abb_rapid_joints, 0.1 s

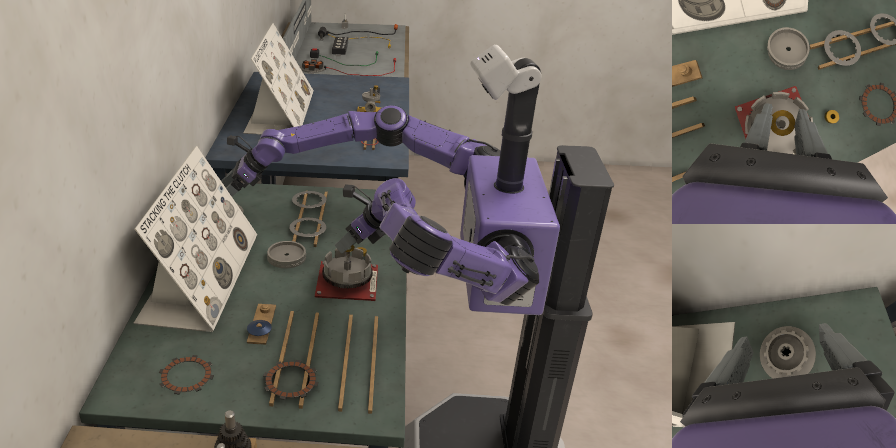R joints 106 30 55 51 94 41 9, 802 -304 71, 71 4 -71, 6 -100 0, 94. L joints 131 36 69 133 62 65 56, 422 9 117, 53 -31 -79, -51 -86 0, 34. Torso joints 615. Base. Camera 332 1481 1065, 7 -85 -52, -100 -8 1
T_ROB_R: MoveAbsJ [106.1,29.9,55.3,51.2,93.7,41.1,8.5], vmax, fine, tool0;
T_ROB_R: g_MoveTo 94.0;
T_ROB_L: MoveAbsJ [131.4,36.1,68.7,133.2,62.2,65.1,55.7], vmax, fine, tool0;
T_ROB_L: g_MoveTo 33.9;
Set_torso [615.1];
Set_base [0.0,0.0,0.0];

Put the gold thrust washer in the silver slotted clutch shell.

T_ROB_R: MoveAbsJ [106.1,29.9,55.3,51.2,93.8,41.1,8.5], vmax, fine, tool0;
T_ROB_L: MoveAbsJ [129.7,34.9,66.6,134.0,58.2,64.4,58.7], vmax, fine, tool0;
T_ROB_L: g_MoveTo 24.3;
